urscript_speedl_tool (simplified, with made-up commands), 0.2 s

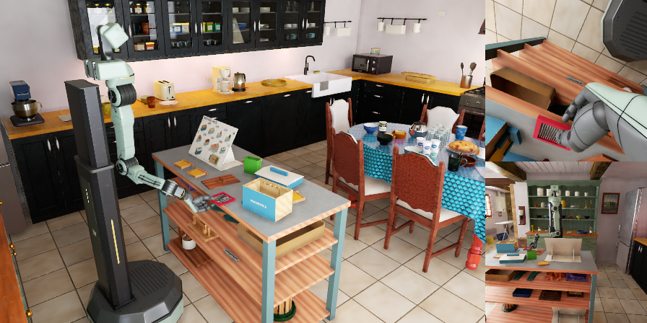R -177 1002 1819, 91 4 41, -8 99 8, 10, tips 19 35 149, 21 76 150, 8 52 90, -13 49 80. Base. Camera 1007, 0 39 92, 100 1 0

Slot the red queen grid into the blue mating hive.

speedl(in_tool([-0.006, -0.001, 0.030, 0.00, 0.00, 0.00]), a=5)
rq_move(241)
set_thumb([0.005, 0.010, -0.006])
set_index([0.004, -0.018, -0.005])
set_middle([0.000, 0.000, -0.005])
set_ring([0.000, -0.001, -0.005])
set_base([0.000, 0.000, 0.00])
